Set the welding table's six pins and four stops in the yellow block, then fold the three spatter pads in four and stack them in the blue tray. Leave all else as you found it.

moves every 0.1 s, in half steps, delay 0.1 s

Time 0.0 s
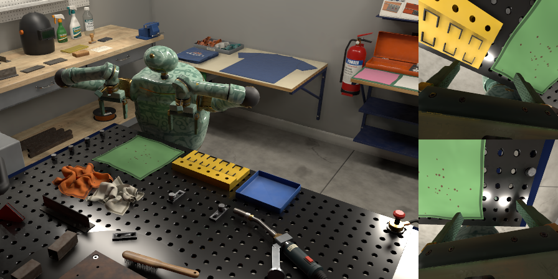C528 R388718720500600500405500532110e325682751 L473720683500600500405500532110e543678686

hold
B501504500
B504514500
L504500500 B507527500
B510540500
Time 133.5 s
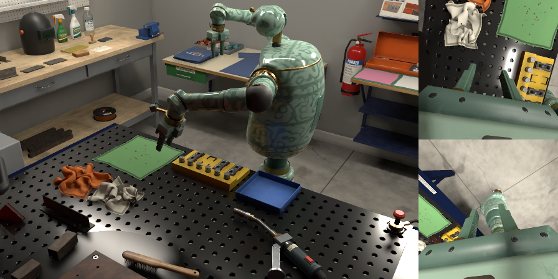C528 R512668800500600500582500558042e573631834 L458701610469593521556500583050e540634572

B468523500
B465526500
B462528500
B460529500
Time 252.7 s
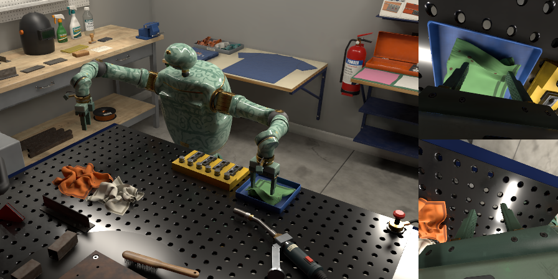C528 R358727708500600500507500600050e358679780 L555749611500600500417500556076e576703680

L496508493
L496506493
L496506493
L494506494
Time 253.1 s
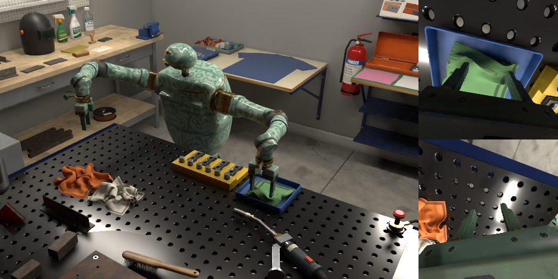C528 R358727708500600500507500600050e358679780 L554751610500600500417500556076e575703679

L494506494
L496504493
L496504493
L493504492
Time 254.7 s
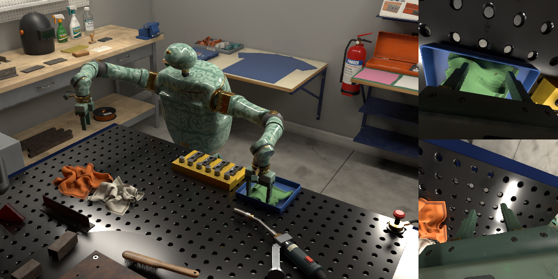C528 R358727708500600500507500600050e358679780 L551755605500600500417500556076e569702674

L500454500
L498442501500500500490
L489434502500500500474
L477436504
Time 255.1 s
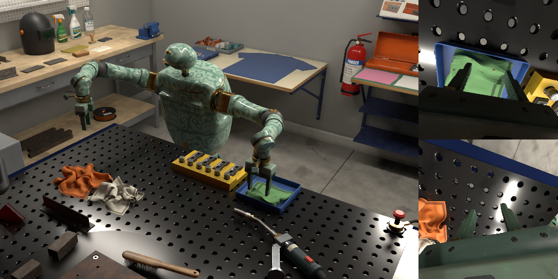C528 R358727708500600500507500600050e358679780 L550744604500600500417500556052e569700674

L456452508497500499500
L436470510495500499500
L430480511
L428484513497500499500e483482491
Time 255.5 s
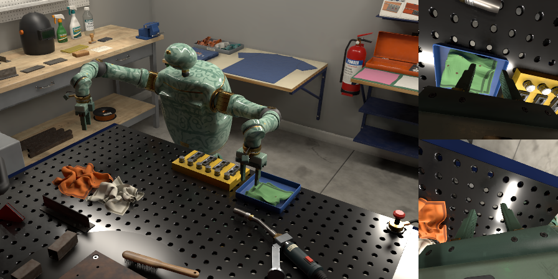C528 R358727708500600500507500600050e358679780 L539735606501600497417502556050e566697673

L426484512496500500500
L427484514496500500500
L428486513495500499500
L427484511
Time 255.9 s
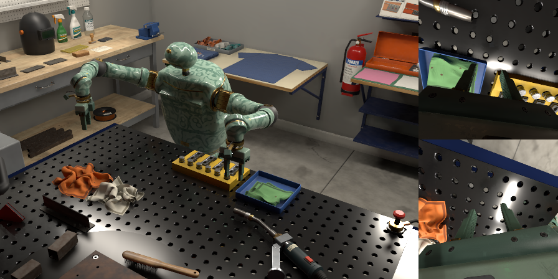C528 R358727708500600500507500600050e358679780 L524732608501600494417505556050e562693671

L427482511496500500500
L428482513496500500500
L433486512496500500500e467478492
L441488510496500500500
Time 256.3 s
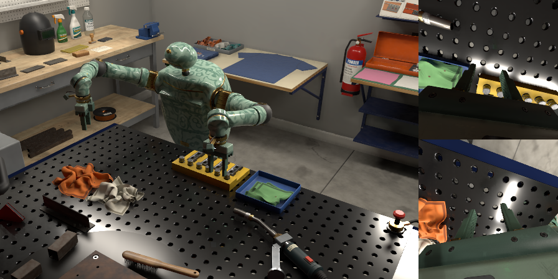C528 R358727708500600500507500600050e358679780 L508729610502600490417507555050e556690668

L454488509
L467490508498500501500
L484494505
hold
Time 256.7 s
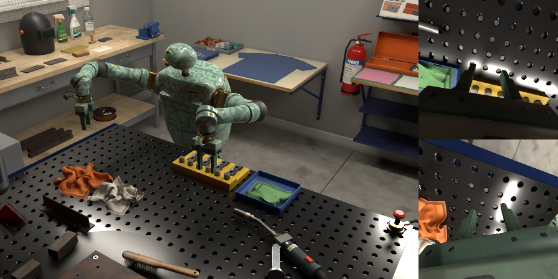C528 R358727708500600500507500600050e358679780 L499727612502599488417508555050e550686667

hold
hold
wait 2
B501501500
B503505501
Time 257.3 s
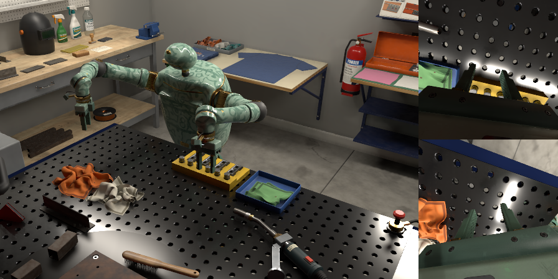C528 R358727708500600500507500600050e358679780 L499727612502599488417508555050e550686667

B507510503
B511515504
B514519505
B516522506
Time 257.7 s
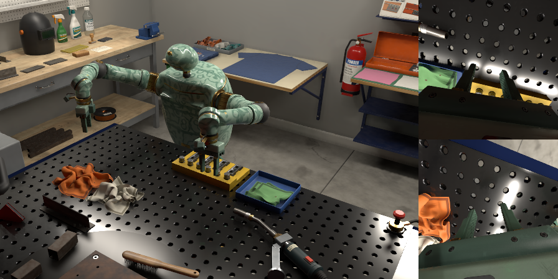C528 R360727701500600500506500600050e360679775 L502727606502599488416508554050e552686662

B517523506
B517524506
B517524506
B516521506
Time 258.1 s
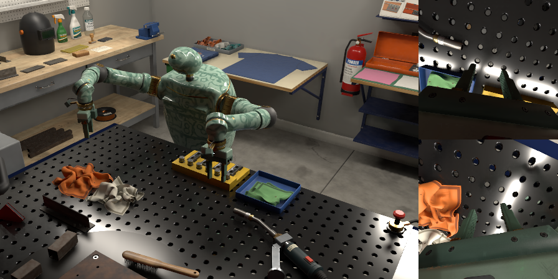C528 R366727687500600500504500600050e364679761 L510727594502599488415508553050e558686652

B513518505
L499498503 B510514504
B507509502
hold
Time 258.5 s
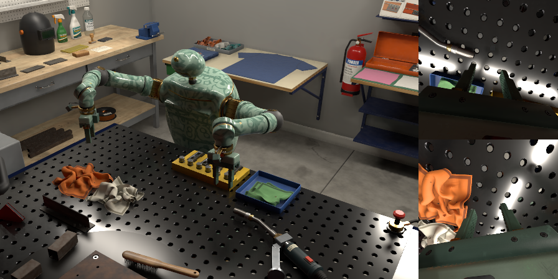C528 R370727676500600500503500600050e367679750 L515727586502599489415508552050e563686644

hold
hold
hold
hold
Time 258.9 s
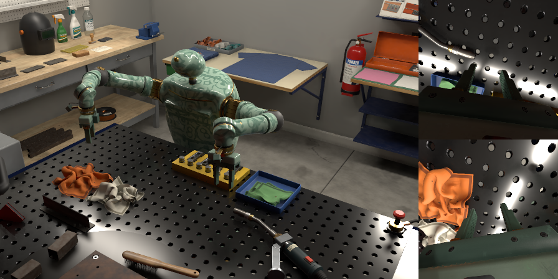C528 R370727676500600500503500600050e368679748 L515727586502599488415508552050e564686643

hold
hold
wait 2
R506500494500496500500 L487500505500500500494
R512500488497490499500 L472500512501500502500
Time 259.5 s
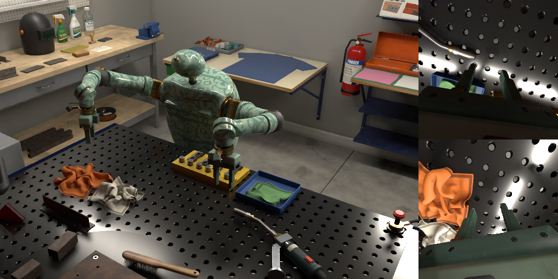C528 R370727676500600500503500600050e368679748 L515727586502599488415508552050e564686643

R518500483496484498500 L456502517504502502500
R523500477496478498500 L443504522504502502500
R528500472495474499500 L432504527504502502500
R530502468493474497500 L427504530505502504500
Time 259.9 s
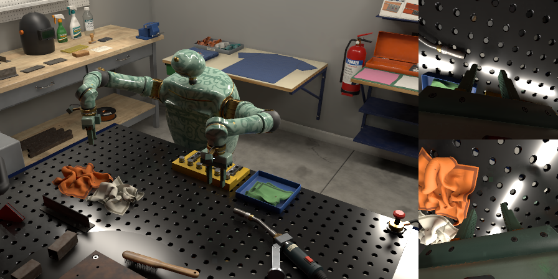C528 R374727672501600498491502600050e369680745 L506728589501600490415506552044e559685641

R532502467493472497500 L424504529505500504500
R530500468493472497500 L424506529507500503500
R530500468495472499500 L424506529507502503500
R532502467495472499500 L422506530505502504500
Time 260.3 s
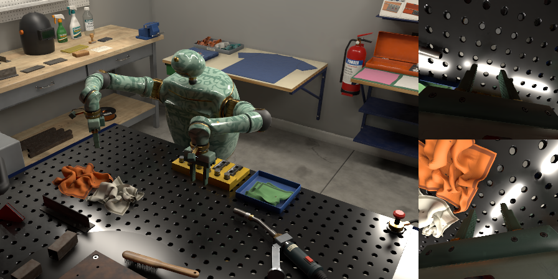C528 R380727665504600494471507596050e372681740 L490729595499600494415502553044e549684639

R532502467495472496500 L424504529505502504500
R532500467495472496500 L422504530505502504500
R532500467493472497500 L422504530505502504500
R532502467493472497500 L424504529505502504500
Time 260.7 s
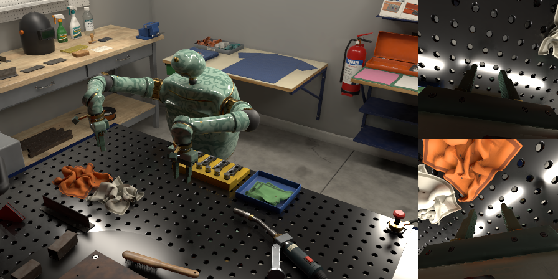C528 R387728658508599492452511587050e376682734 L473731601497600498416498554044e538683638

R530500468493472497500 L424504529505502504500
R530500468493472497500 L424506529505502504500
R533500469493472497500 L422504530503502505500
R533500469495472499500 L424504529503500505500
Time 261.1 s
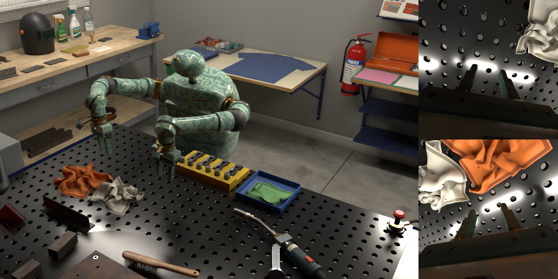C528 R393728650512599490435516574050e380683728 L457732607495600502417494555044e524683638

R529500471495474499500 L429504526505500504500
R524500474495478499500 L439504522e442500516
R519500482495482499500 L451504520502502503500
R515500486496488498500 L467500515
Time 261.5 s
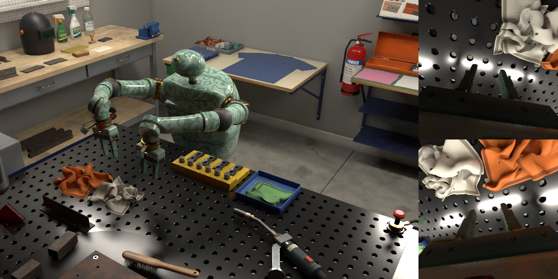C528 R399729644516598489422519560050e386684722 L441733612492600505417491555044e511684641

R508500493499494498500 L484500508501500502500
R503500498
R501498502
hold
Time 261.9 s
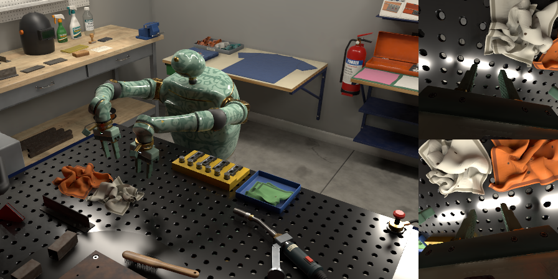C528 R401729642517598489419521555050e388685720 L437734614491599506417489555044e506685642

hold
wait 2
L503496501
hold
hold
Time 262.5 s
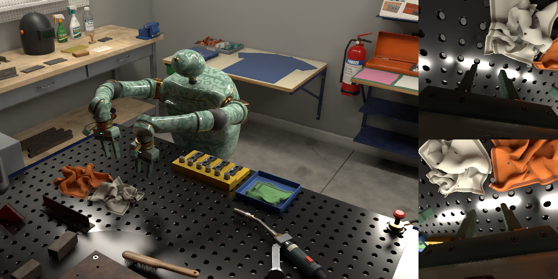C528 R401729642517598488419521555050e388685720 L437734614491599506417489555044e507685642

hold
R502500499500500500496 L501500502500506500500
R502502496 L500502500500512500500
R504506495501502502500 L500504500497518499500
R506508494 L499504498497524499500
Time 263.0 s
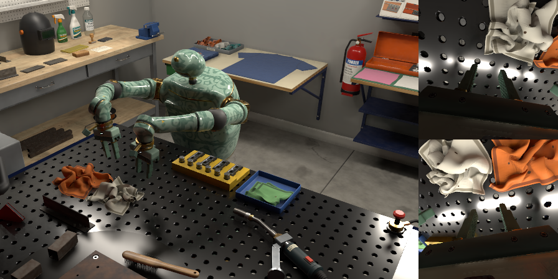C528 R402729641517598489419521555046e389685720 L437734613491599506420489559044e506685642

R505508492499504503500 L499504498497530499500
R506510490501504502500 L499506498497532499500
R506510490501504502500 L497506499497532499500
R507510491501504502500 L499506498497532499500
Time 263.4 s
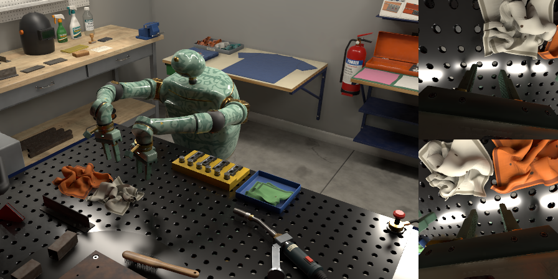C528 R402731640516598489420519557046e391686718 L437735613493600506434491574044e505687642

R507508491501504502500 L499506498497534499500
R507510489501504502500 L499504498497534499500
R507510489501504502500 L499506498497532499500
R507510491501504502500 L499506498496532500500
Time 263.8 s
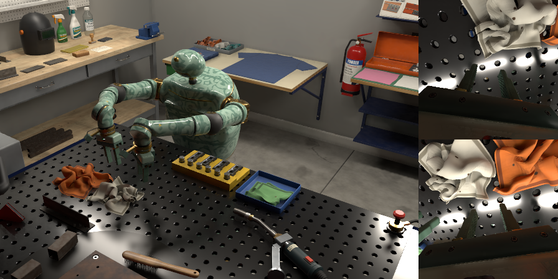C528 R404734637514598489422518560046e394688715 L436736612495600506454493589044e502689642

R507508491499504503500 L499506498496534500500
R506508490499504503500 L499504498497532499500
R506510490501504502500 L499506498497532499500
R506512490501504502500 L499506498497532499500
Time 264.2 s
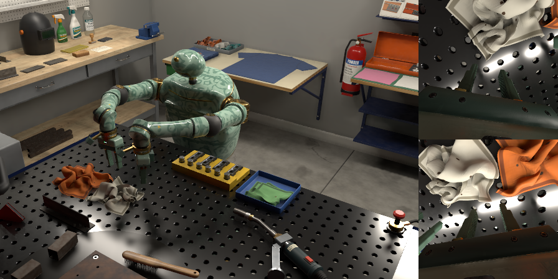C528 R405736635513599489423516562046e397689713 L436738612497600505477495597044e501692643

R507510489501504502500 L501506497497532499500
R507510491501504502500 L499504498497532499500
R507510491501504502500 L499506498497534499500
R505512492501504502500 L498506497497534499500
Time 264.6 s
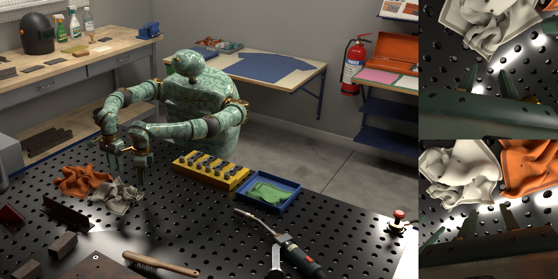C528 R406739633511599490425515565046e402691710 L436739611498600504501496600044e500694643

R503514493 L498506497496532500500
R504514495 L497506499496532500500
R503514498 L499506498497534499500e497500502
R502514499 L499506498497532499500
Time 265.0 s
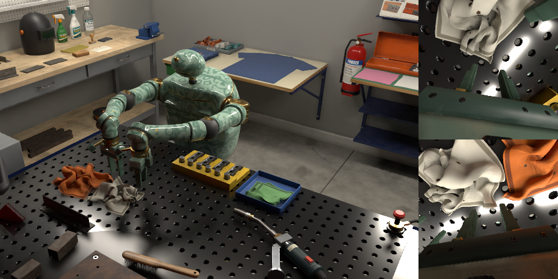C528 R407742631511599491426514566046e405694708 L435741610499600502526498596044e499696643

R500516500 L499504498497532499500
R500516500 L500508500498532501500
R500516500 L499516498498522501500
R503514501 L499526498498512501500
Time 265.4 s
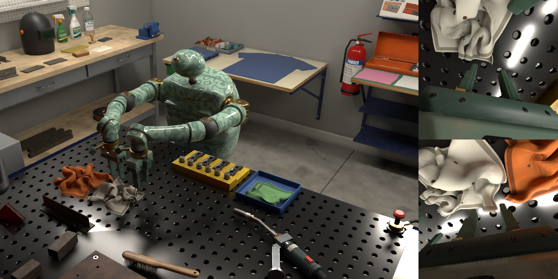C528 R407745631511599491426514566046e405696708 L435743610500600501549499587044e498697643

R503514501 L499534498500506500500
R500514500 L500536500500504500500
R500514500 L499534503
R501512502 L499530503500502500500
